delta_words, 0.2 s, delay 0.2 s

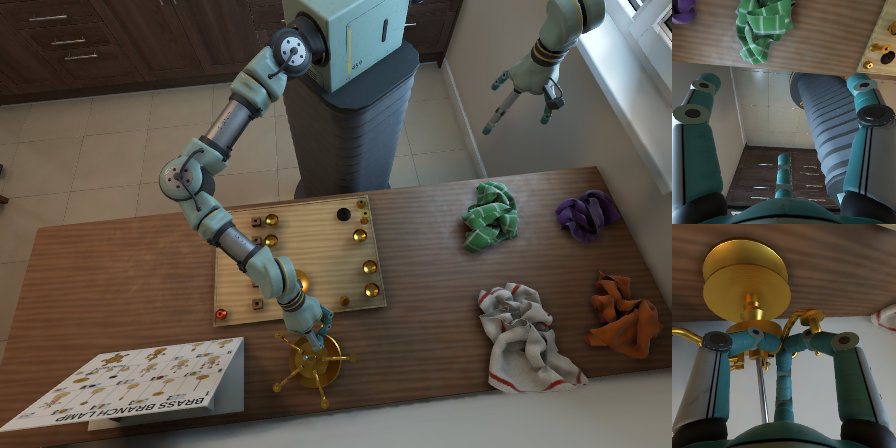R -58 864 59, 35 81 -46, 89 -44 -10, 5, tips 0 -13 132, 9 4 131, -8 5 131. L 401 613 553, 0 100 0, -75 0 -66, 142, tips 0 82 147, 71 -41 147, -71 -41 147. Base. Camera 1010, -2 92 39, 100 2 0

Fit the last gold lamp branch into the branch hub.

R left 6 down 1 away 2 ccw 6 close 5t500505497i499497498m501496498 L near 1
